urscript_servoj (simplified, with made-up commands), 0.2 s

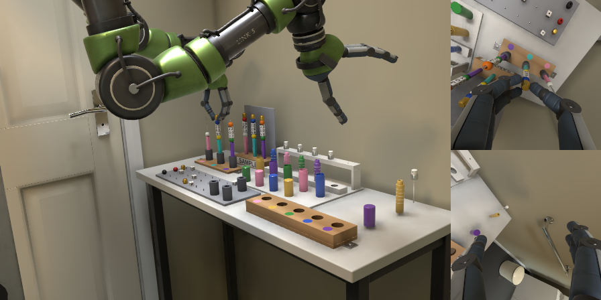R joints 16 2 118 9 -104 13, 578 -348 300, 78 -24 -58, 47 -39 79, 126, tips 0 -75 146, 12 74 147, -12 74 147. L joints 1 36 52 -37 -101 -73, 653 294 169, 1 -1 -100, -36 93 -1, 11, tips 0 15 145, 12 -15 147, -12 -13 146. Torso joints 779. Base. Camera -174 -952 416, 55 80 -24, 81 -58 -7
right: servoj([0.2820, 0.0378, 2.0537, 0.1564, -1.8114, 0.2340])
right: rq_move(0)
right: set_thumb([0.000, -0.075, 0.146])
right: set_index([0.012, 0.074, 0.147])
right: set_middle([-0.012, 0.074, 0.147])
left: servoj([0.0169, 0.6350, 0.9074, -0.6518, -1.7666, -1.2713])
left: rq_move(232)
left: set_thumb([0.000, 0.015, 0.145])
left: set_index([0.012, -0.015, 0.147])
left: set_middle([-0.012, -0.013, 0.146])
set_torso([0.779])
set_base([0.000, 0.000, 0.0000])

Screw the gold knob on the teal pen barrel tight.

right: servoj([0.2821, 0.0373, 2.0545, 0.1566, -1.8117, 0.2339])
left: servoj([0.0557, 0.8076, 0.5943, -0.4271, -1.9581, -0.6939])
left: rq_move(230)
left: set_thumb([0.000, 0.014, 0.145])
left: set_index([0.012, -0.014, 0.147])
set_base([0.000, 0.000, 0.0003])
